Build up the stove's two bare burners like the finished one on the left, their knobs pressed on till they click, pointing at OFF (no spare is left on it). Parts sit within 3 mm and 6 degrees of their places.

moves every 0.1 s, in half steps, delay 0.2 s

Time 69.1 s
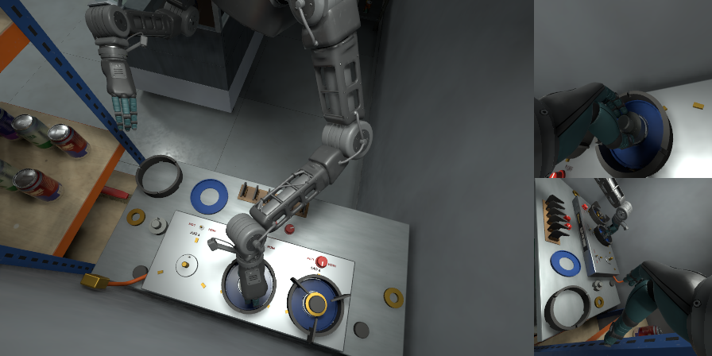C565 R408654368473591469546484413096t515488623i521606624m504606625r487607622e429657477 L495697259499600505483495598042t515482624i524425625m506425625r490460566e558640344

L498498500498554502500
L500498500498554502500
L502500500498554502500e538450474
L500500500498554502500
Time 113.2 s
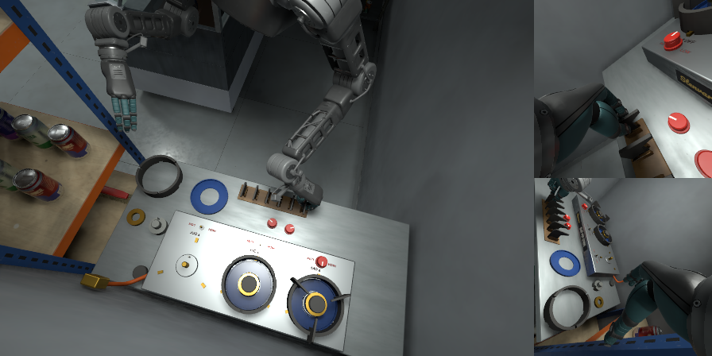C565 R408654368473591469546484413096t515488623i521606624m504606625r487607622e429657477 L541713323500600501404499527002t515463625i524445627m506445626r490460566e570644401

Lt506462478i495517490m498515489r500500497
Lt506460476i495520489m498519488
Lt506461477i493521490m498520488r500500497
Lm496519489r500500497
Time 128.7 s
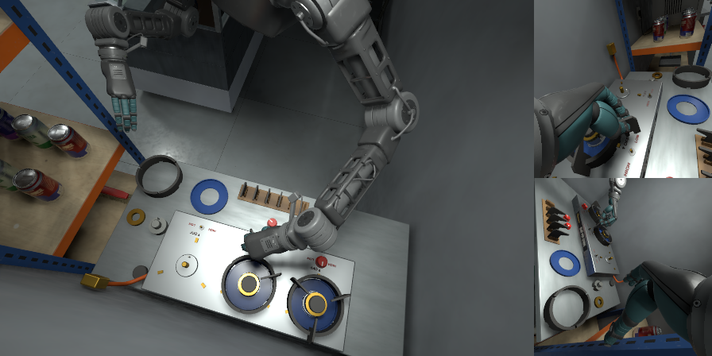C565 R408654368473591469546484413096t515488623i521606624m504606625r487607622e429657477 L496682286482595526588503548000t515460624i525447626m506446625r490458556e582630354

L462504458498474502500
L476512473498484500500i493523488r500499500
L489516487500492500500
L496512496
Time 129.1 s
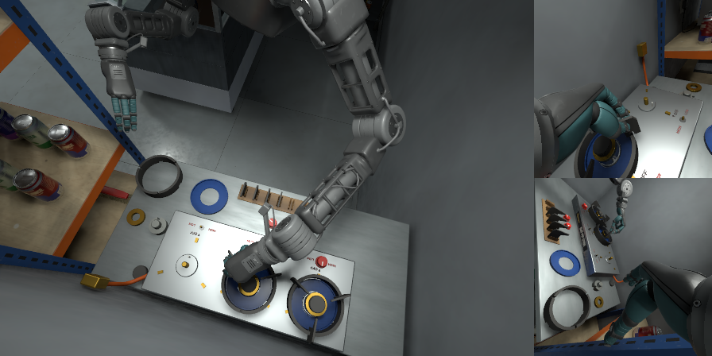C565 R407654368473591469546484413096t515488623i521606624m504606625r487607622e429657477 L485680273475595520573505568000t515460624i525447626m506446625r490458556e574633347

L502508500
L502502500498500500500
hold
L500500500
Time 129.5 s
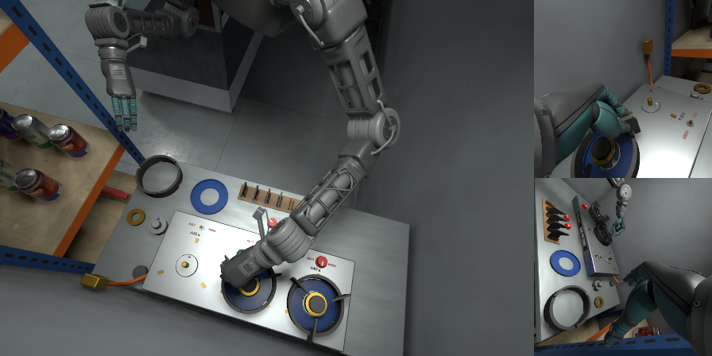C565 R408654368473591469546484413096t515488623i521606624m504606625r487607622e429657477 L483683271474595519570505571000t515460624i525447626m506446625r490457556e572634347

hold
Le487516509
Le473532522
Le462540528
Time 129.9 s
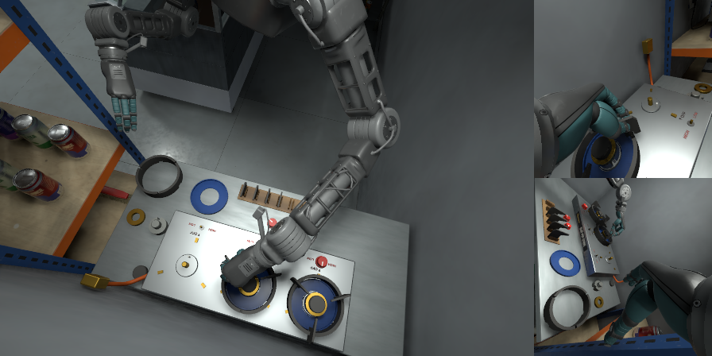C565 R408654368473591469546484413096t515488623i521606624m504606625r487607622e429657477 L483683271474595518570506571000t515460624i525447626m506446625r490457556e572634347

L500500500e460538526
Le463532524
hold
hold
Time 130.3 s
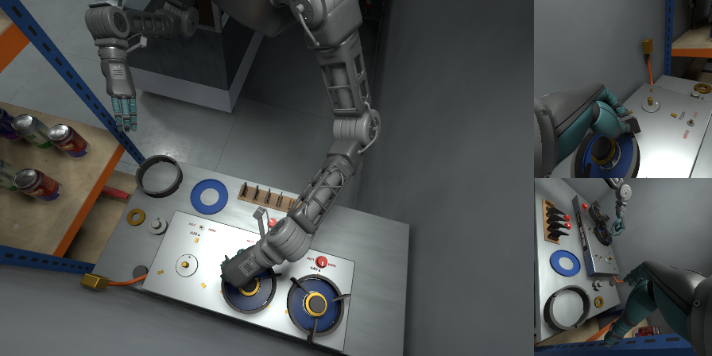C565 R408654368473591469546485413096t515488623i521606624m504606625r487607622e429657477 L483683271474595518570506571000t515460624i525447626m506446625r490457556e565642352

hold
hold
hold
L500502500502498498500
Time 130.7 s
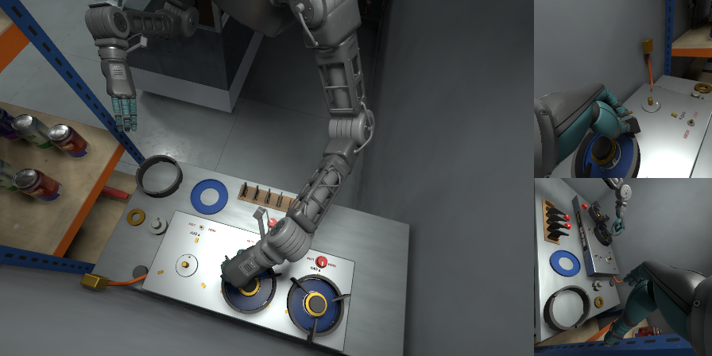C565 R408654368473591469546484413096t515488623i521606624m504606625r487607622e429657477 L483683271474595518570506571000t515460624i525447626m506446625r490457556e562644354

L500506500502494496500
L498508500502494494500
L496510502502494494500
L498510500
L500510500
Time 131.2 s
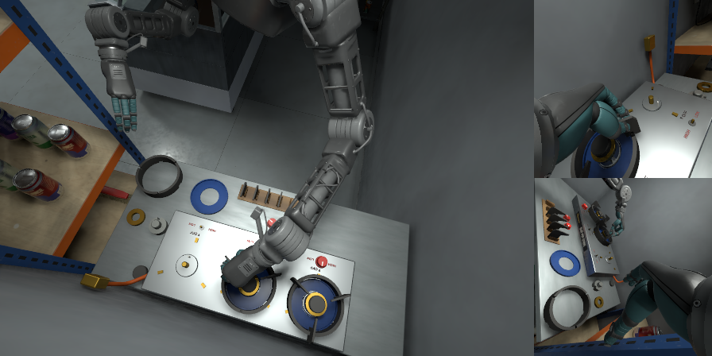C565 R408654368473591469546484413096t515488623i521606624m504606625r487607622e429657477 L483684271476595519568503573000t515460624i525447626m506446625r490457556e562644354

L500512500t504463479i493524487
L500512500
L498510500
L500510500
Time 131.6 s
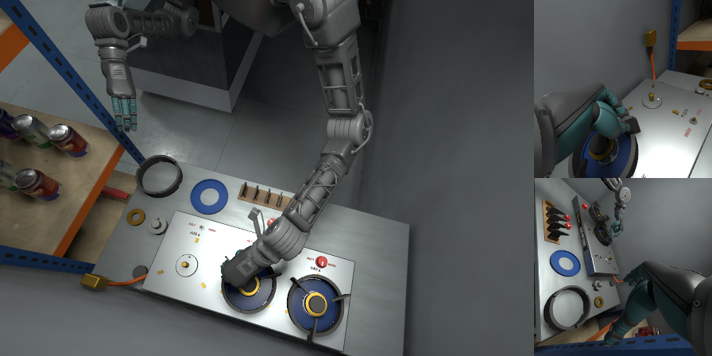C565 R408654368473591469546484413096t515488623i521606624m504606625r487607622e429657477 L483687272477596519567501574000t515460624i525447626m506446625r490457556e561644354

L500508498
L500506500
L500504500
L500506500
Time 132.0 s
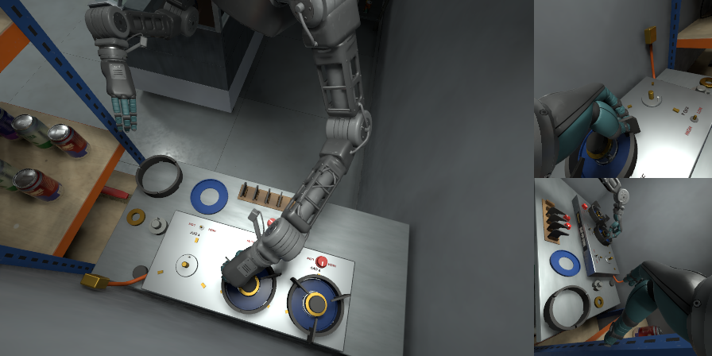C565 R408654368473591469546484413096t515488623i521606624m504606625r487607622e429657477 L483689272477596519567501574000t515460624i524447626m506446625r490457556e561644354

L500506500
L500506500
L500510500
L500512500
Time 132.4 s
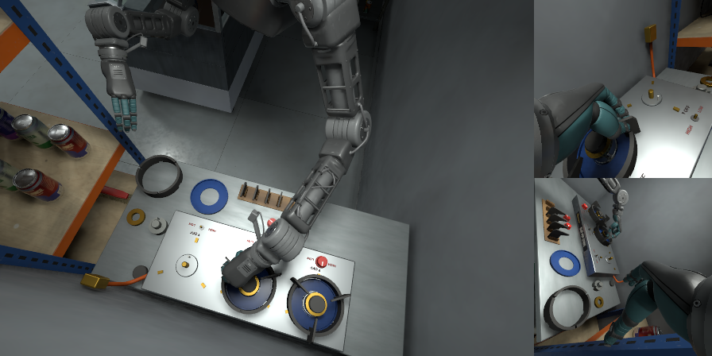C565 R408654368473591469546484413096t515488623i521606624m504606625r487607622e429657477 L483690272477596519567501574000t515460624i524447626m506446625r490457556e560645354

L500508500
hold
hold
L500500500t503469485i495520491m499513493
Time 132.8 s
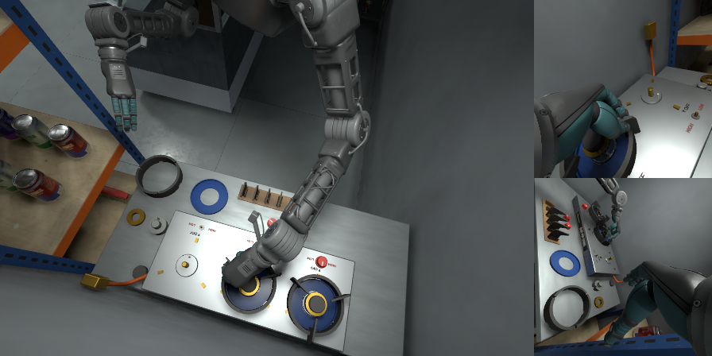C565 R408654368473591469546484413096t515488623i521606624m504606625r487607622e429657477 L483692272477596519567501574000t515460624i524447626m506446625r490457556e560645355

Lt501488496i498508497m500505498
Lt500501500i500499500m500499500
Lt500503500i500497500m500497500
Lt500504500i500495500m500495500
Lt500508500i501489500m500491500r500502504
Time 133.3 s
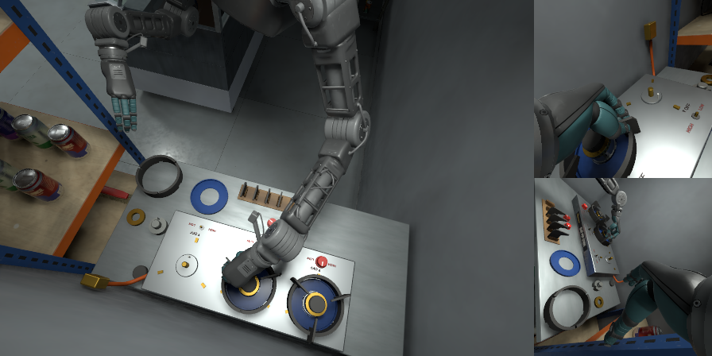C565 R408654368473591469546484413096t515488623i521606624m504606625r487607622e429657477 L483692272477596519567502574001t515461624i524446626m507445625r490457556e560645355

Li500492499m499493500r500501505
Lt500504500m499496500r500501505
Lr500501506
hold
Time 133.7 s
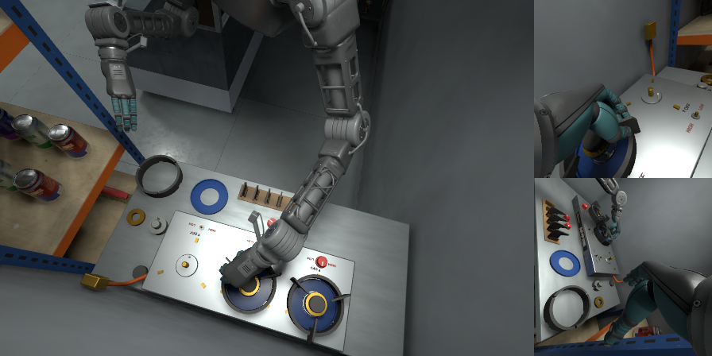C565 R408654368473591469546484413096t515488623i521606624m504606625r487607622e429657477 L483692272477596519567501574016t515469624i524437626m507437625r490458559e560645355

Li500501500r500501504
Lr500501502
hold
hold
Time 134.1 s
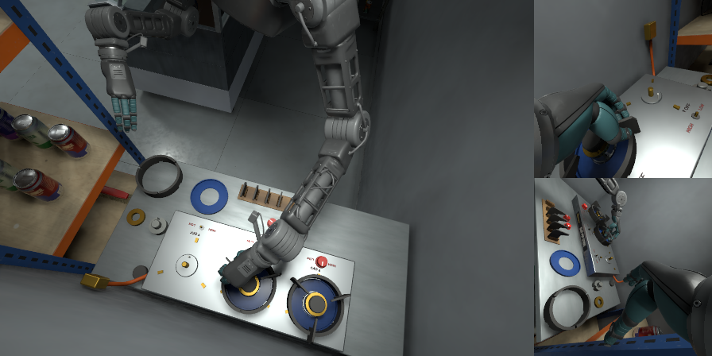C565 R408654368473591469546484413096t515488623i521606624m504606625r487607622e429657477 L483692272477596519567501574018t515470624i524436625m506436625r490459565e560645355

L500490500t500502500i500498500m500498500
L500478500
L500460500
L502446502
L509446513500508500500
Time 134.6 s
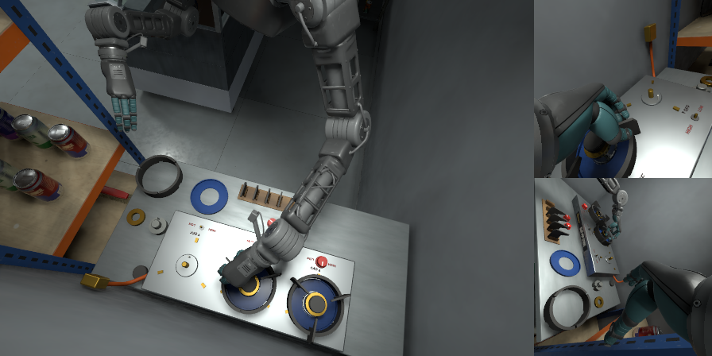C565 R408654368473591469546484413096t515488623i521606624m504606625r487607622e429657477 L483690272477596519567502574020t515471624i524436625m506435625r490460566e560645354

L518458527502516500500
L529484544504526500500e529492514
L539508558504534502500
L546530573506542502500
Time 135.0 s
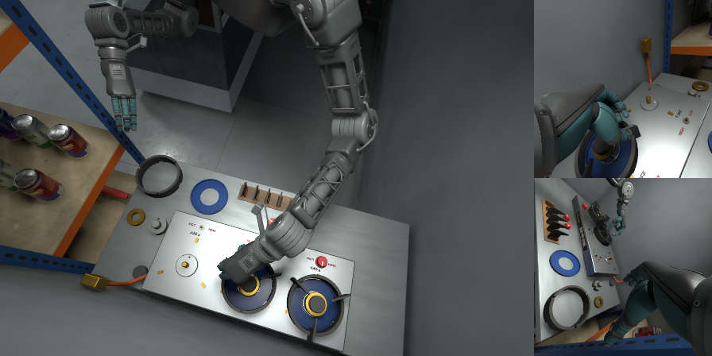C565 R408654368473591469546484413096t515488623i521606624m504606625r487607622e429657477 L485680275478596520571501570022t515471624i524435625m506434625r490460566e565642354

L551540581506546502500
L553544581506548502500
L551544583506548500500
L551544581506548500500
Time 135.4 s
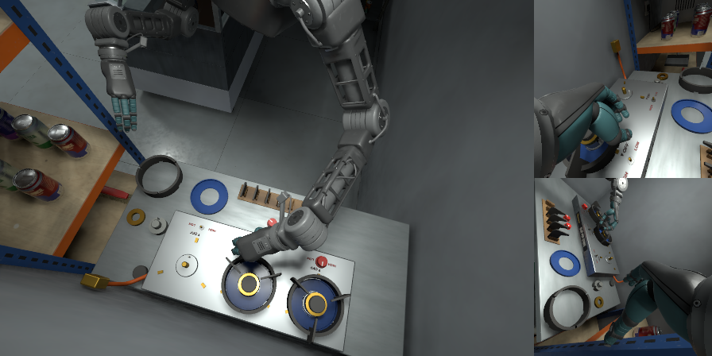C565 R408654368473591469546484413096t515488623i521606624m504606625r487607622e429657477 L495684290484594529589501546022t515471624i524435625m506434625r490460566e573640360

L551544581506548500500
L551544583508548498500
L549542581508546498500
L544538573506542498500
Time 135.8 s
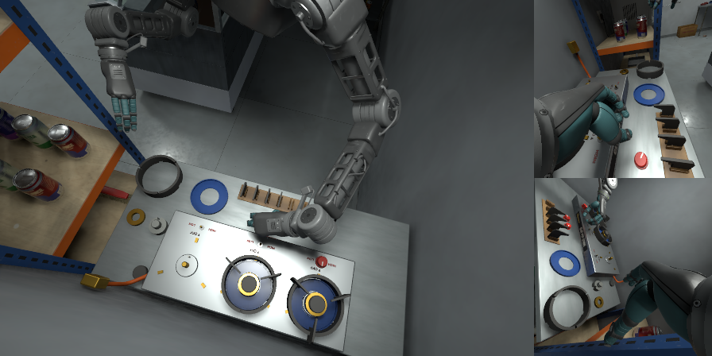C565 R408654368473591469546484413096t515488623i521606624m504606625r487607622e429657477 L507694308495593537599500512022t515472624i524435625m506434625r490460566e579637365

L536532562504536498500
L527524544502524498500
L516514527502516498500
L507506512
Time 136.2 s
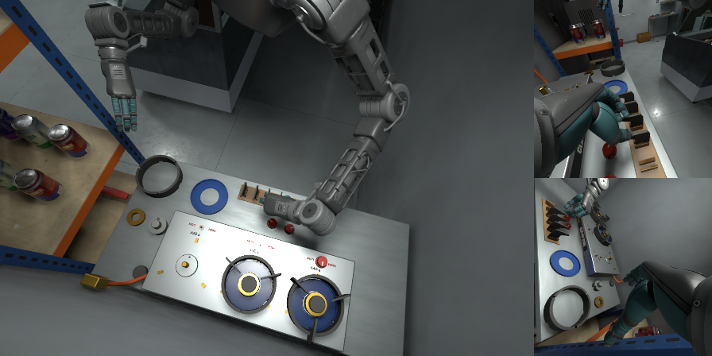C565 R408654368473591469546484413096t515488623i521606624m504606625r487607622e429657477 L517702325508591540598500481022t515472624i524435625m506434625r490460566e583634368

hold
hold
L500508500t500495500i500504500m500504500
L500518498
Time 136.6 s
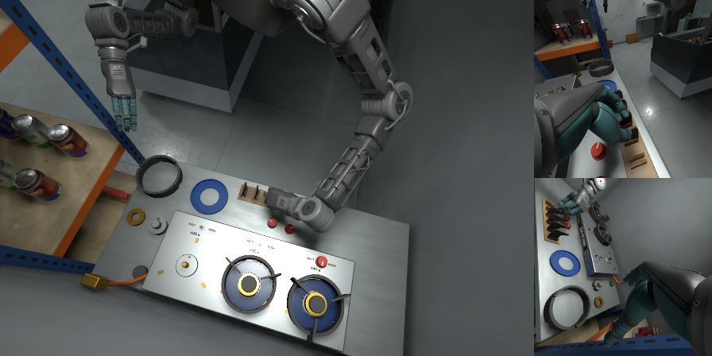C565 R408654368473591469546484413096t515488623i521606624m504606625r487607622e429657477 L519704328512591540596499474022t515472624i524435625m506434625r490460566e584633368

L500528498t500495500m500504500
L502534500500502500500t500496500i500504500m500504500
L502530500t500496500i500504500m500504500
L500522500t500496500i500504500m500504500
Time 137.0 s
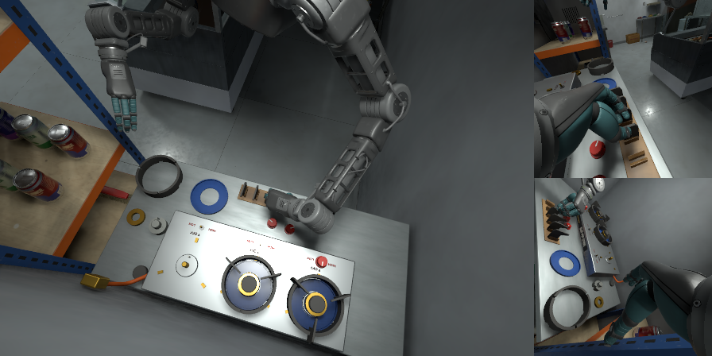C565 R408654368473591469546484413096t515488623i521606624m504606625r487607622e429657477 L519707328512591540596499474014t515467624i524439625m506438625r490460566e583635368

L500510500500500500500t500496500i500504500m500504500
L500504500t500496500i500504500m500504500
Lt500496500i500504500m500504500
L500500500t500501500i499500500m500502500
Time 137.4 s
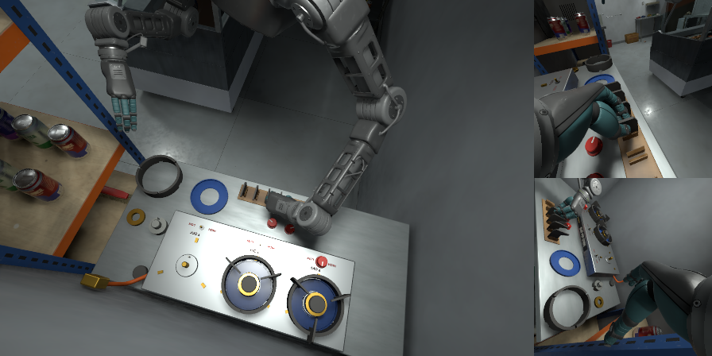C565 R408654368473591469546484413096t515488623i521606624m504606625r487607622e429657477 L520712328512591540596499473005t515463624i524443625m506443625r490460566e581636367

Lt502485494i498506497m500506496r500500499
Lt504470485i497513494m499513492r500500497
Lt506460477i496519491m499517489
Lt505462478i496519491r500500497
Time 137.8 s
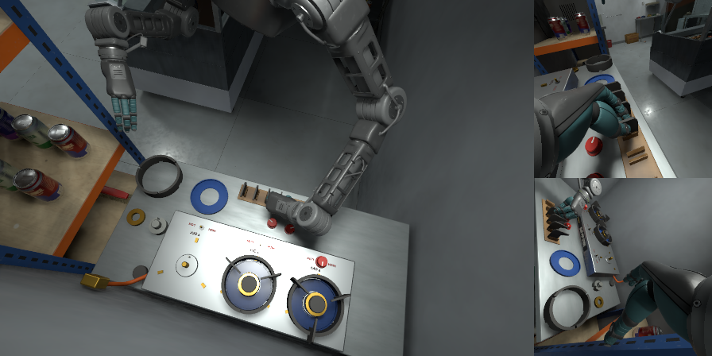C565 R408654368473591469546484413096t515488623i521606624m504606625r487607622e429657477 L520712328512591540596499473002t515462625i523445625m506445625r490460566e581636367

Lr500500497
Lm500517490
L500498500t505464479r500500497
L500490500
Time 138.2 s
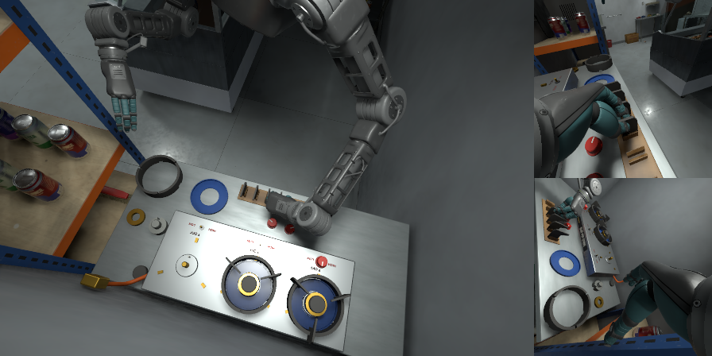C565 R408654368473591469546484413096t515488623i521606624m504606625r487607622e429657477 L520712328512591540596499473000t515459624i524445625m505446624r490460562e581636367

L500478500r500499497
L502460498
L500444496500498500500
L499436490502490500500r500499499
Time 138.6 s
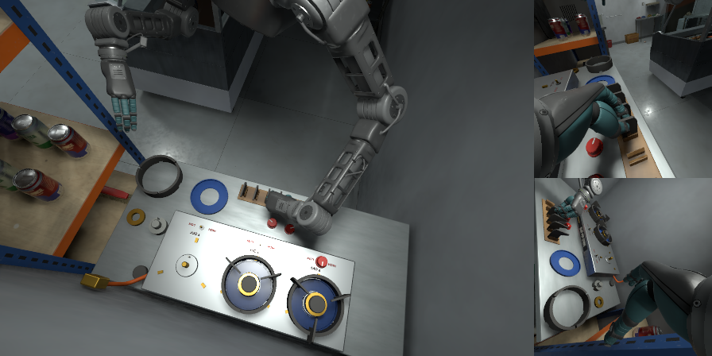C565 R408654368473591469546484413096t515488623i521606624m504606625r487607622e429657477 L519710328512591540596499473000t515459623i524445625m505446624r490460559e582635367

L495436482502480500500
L492448469500468500500
L488460457500454500500i496519490r499499499
L487470447500444500500
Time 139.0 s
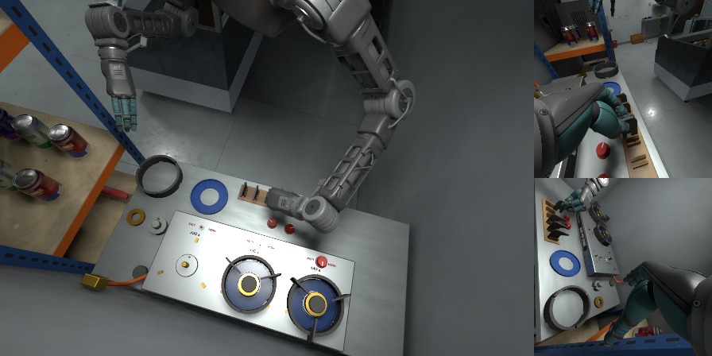C565 R408654368473591469546484413096t515488623i521606624m504606625r487607622e429657477 L519697326509591541598499480000t515459623i524445625m505446624r490458557e586632369

L485478443500438500500
L483480441500436500500
L485480443500436500500
L485478443500436500500
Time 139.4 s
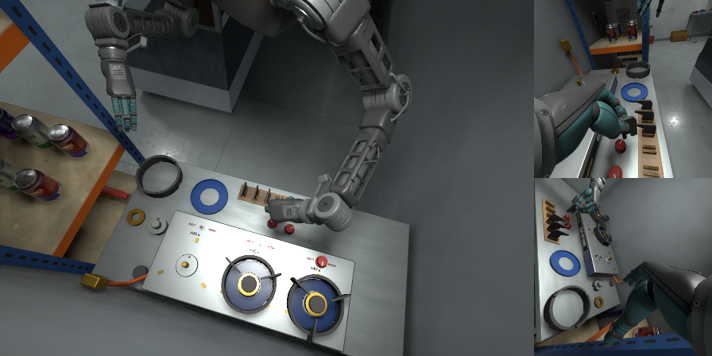C565 R408654368473591469546484413096t515488623i521606624m504606625r487607622e429657477 L515690315493591542598499520000t514459623i521445625m504446624r489457556e585634374

L483478443500436500500
L481478443500438500500t505465480i498521490
L483478443500436500500e469526520
L483478443500436500500e461532520
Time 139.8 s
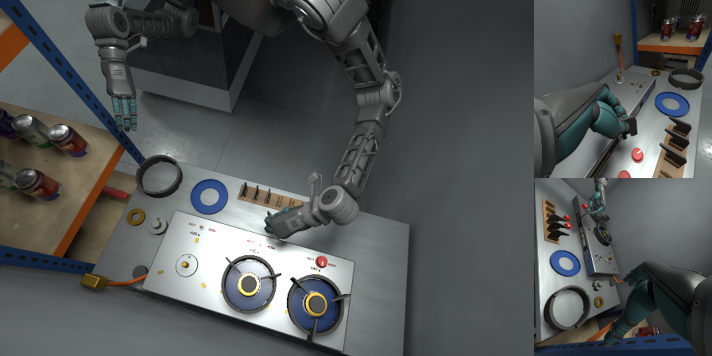C565 R408654368473591469546484413096t515488623i521606624m504606625r487607622e429657477 L511686302474591534577498563000t514459623i521445625m504446624r489457556e582637380

L481480445500436500500i495519491
L481480445502436500500
L481480447502436500500
L481478447500436500500
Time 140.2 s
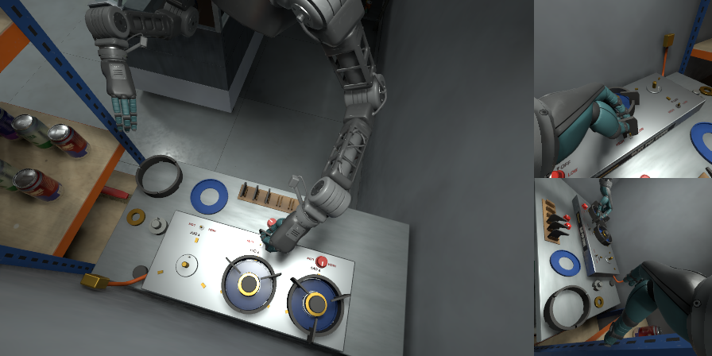C565 R408654368473591469546485413096t515488623i521606624m504606625r487607622e429657477 L507681289462591519540498592000t515459623i525446625m505445625r489457556e574644383

L479478445500436500500
L479480445502436500500e423528473
L477480445502436500500e444516457
L479480445500436500500e443510447
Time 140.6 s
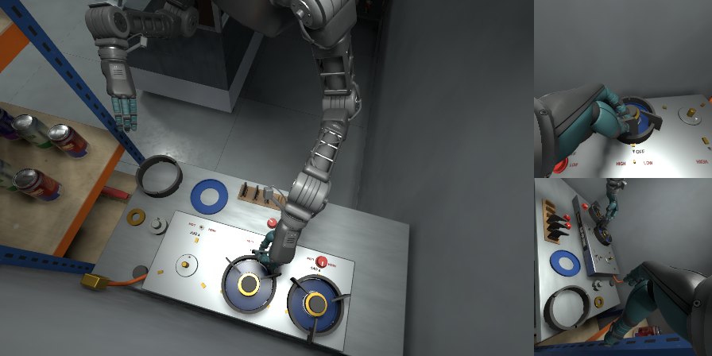C565 R408654368473591469546485413096t515488623i521606624m504606625r487607622e429657477 L503676276457590499493497600000t514459624i526447625m505445625r489457556e558652382

L479480443500436500500e433508440
L477480445502436500500e430502432
L477480443502436500500e420496429
L479480443500436500500t505464479i493518491m500519489e406488430
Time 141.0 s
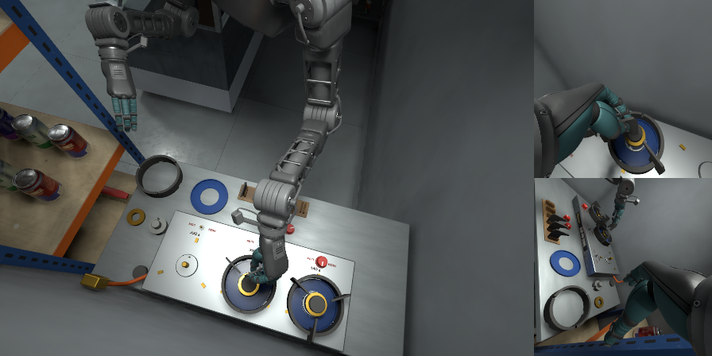C565 R408654368473591469546484413096t515488623i521606624m504606625r487607622e429657477 L498672263462590480447496585000t514459624i526447625m505445625r489457556e545655371

L475482444500436500500e416476425
L477492451500444500500e438470424
L484504457500452500500e447470441
L490526471502466500500
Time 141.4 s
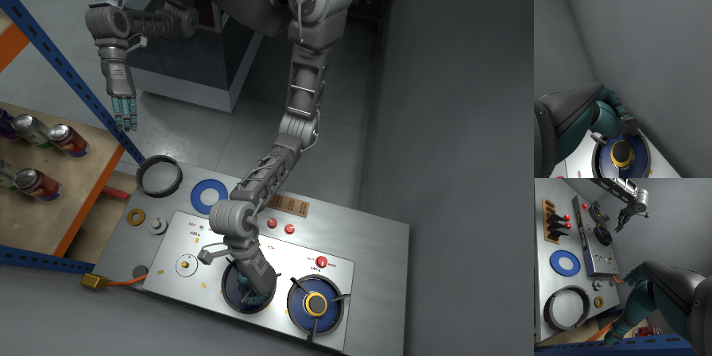C565 R407654368473591469546485413096t515488623i521606624m504606625r487607622e429657477 L493668251475590465414495551000t514459623i523446625m506445625r489457556e527652356

L491546483500480500500
L496556494
L500554500500498500500
L502542500
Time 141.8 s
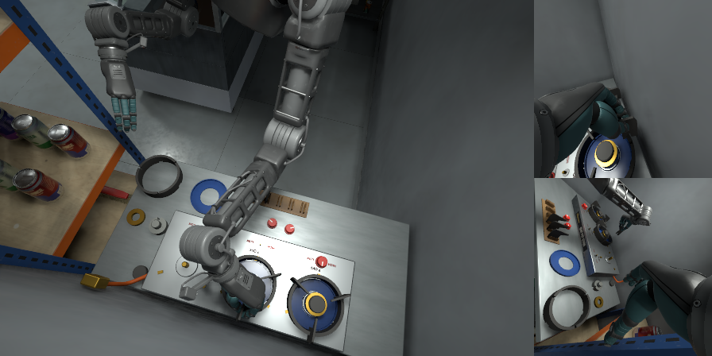C565 R407654368473591469546484413096t515488623i521606624m504606625r487607622e429657477 L491673243485590460404496526000t514459623i522445625m506445625r489457556e517648347

L500526498
L500510500
L500502500
hold
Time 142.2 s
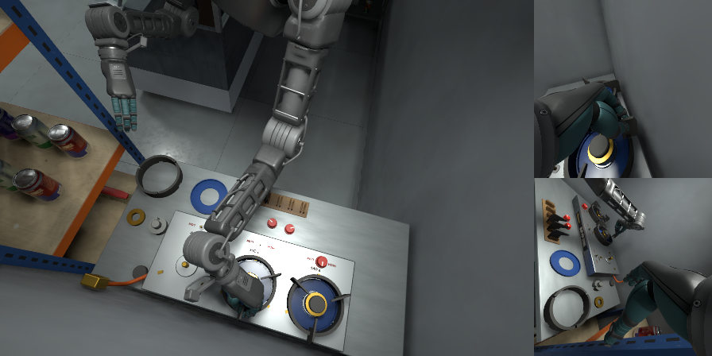C565 R408654368473591469546484413096t515488623i521606624m504606625r487607622e429657477 L491682243486590460403496525000t514459623i522445625m506445625r489457556e517648348

hold
hold
L496500500498498492500
L492504500497496486500
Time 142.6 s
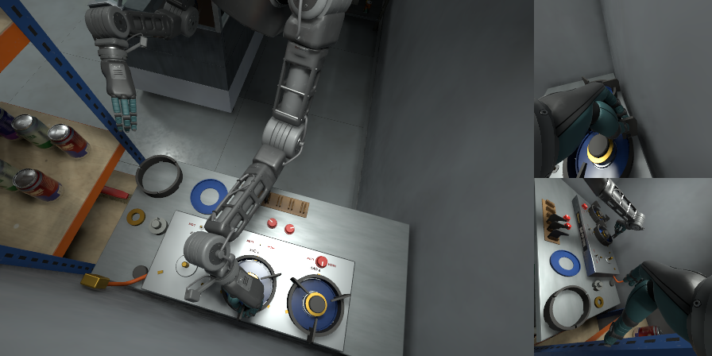C565 R408654368473591469546484413096t515488623i521606624m504606625r487607622e429657477 L491683243485590460403496525000t514459623i522445625m506445625r489457556e517648348

L492506500497494484500
L494508500497494486500
L496508498
L498510500
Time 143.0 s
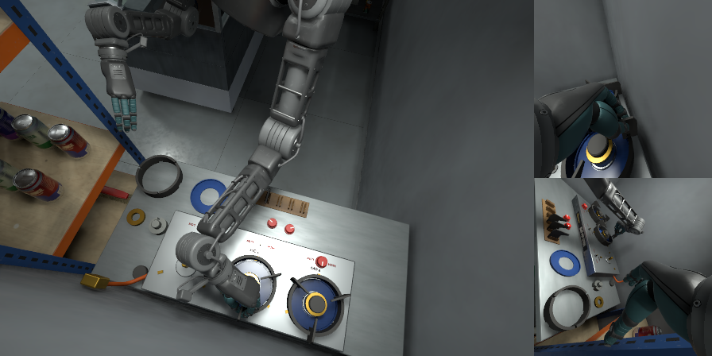C565 R408654368473591469546484413096t515488623i521606624m504606625r487607622e429657477 L490684243496591458403506522000t514459623i522445625m506445625r489457556e515647347

L500510500
L500510500
L500508500
L500510500500500498500
